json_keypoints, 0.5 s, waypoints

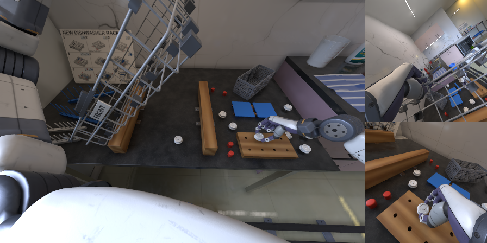R 499 -223 46, -16 31 -94, 87 50 2, 17, tips 15 24 124, 15 67 125, 6 45 63, -10 42 56, -22 41 51. L 526 190 478, 16 -59 -79, -20 77 -61, 0, tips 15 -43 123, 23 -49 125, 6 -45 122, -10 -43 56, -22 -42 51. Base. Camera 124 22 513, 59 17 -79, 28 -96 0
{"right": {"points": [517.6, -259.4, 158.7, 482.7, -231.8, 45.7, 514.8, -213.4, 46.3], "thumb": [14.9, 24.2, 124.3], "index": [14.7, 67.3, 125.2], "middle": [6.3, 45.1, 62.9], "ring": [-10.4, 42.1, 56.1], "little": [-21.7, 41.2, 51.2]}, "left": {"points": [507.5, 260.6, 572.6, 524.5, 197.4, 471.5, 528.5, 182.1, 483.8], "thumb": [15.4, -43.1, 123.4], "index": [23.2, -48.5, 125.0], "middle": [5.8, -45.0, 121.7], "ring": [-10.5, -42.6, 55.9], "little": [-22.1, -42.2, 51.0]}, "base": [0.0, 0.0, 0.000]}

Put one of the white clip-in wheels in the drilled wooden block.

{"right": {"points": [515.4, -260.0, 153.2, 488.7, -228.9, 39.8, 507.3, -218.2, 40.4], "thumb": [14.9, 35.2, 122.3], "index": [16.7, 57.3, 123.2], "middle": [6.3, 45.1, 62.8], "ring": [-10.6, 42.4, 55.8], "little": [-21.3, 41.2, 51.2]}, "left": {"points": [506.0, 257.1, 577.8, 522.4, 195.4, 475.7, 526.4, 179.9, 487.7], "thumb": [19.6, -77.4, 104.2], "index": [17.9, -29.3, 114.9], "middle": [4.0, -34.3, 113.9], "ring": [-9.8, -41.4, 57.0], "little": [-21.4, -41.3, 51.2]}, "base": [0.2, -0.5, 0.000]}
